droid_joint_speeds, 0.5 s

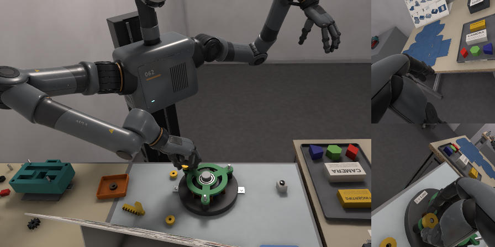R joints 112 93 -127 130 -63 27 149, 402 -117 76, 1 1 -100, 44 90 1, 21, tips 18 28 123, 25 67 124, 6 64 125, -14 43 56. L joints -1 64 56 123 80 -113 11, 370 504 281, 0 0 -100, -100 0 0, 96, tips 17 13 122, 29 -106 123, 6 -107 125, -18 -107 121. Torso joints 588. Base. Camera 935 -371 663, -72 37 -58, 53 84 -12

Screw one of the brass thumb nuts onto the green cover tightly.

[-0.44, -0.25, 0.42, -0.35, 0.77, 0.63, -1.62, 0.61, -0.001, -0.015, 0.001, 0.003, 0.016, 0.000, 0.000, 0.017, 0.000, 0.000, -0.005, 0.014, 0.00, 0.00, 0.00, 0.00, 0.00, 0.00, 0.00, 0.00, 0.000, 0.000, 0.000, 0.000, 0.000, 0.000, 0.000, 0.000, 0.000, 0.000, 0.000, 0.000, 0.000, 0.000, 0.000, 0.000]
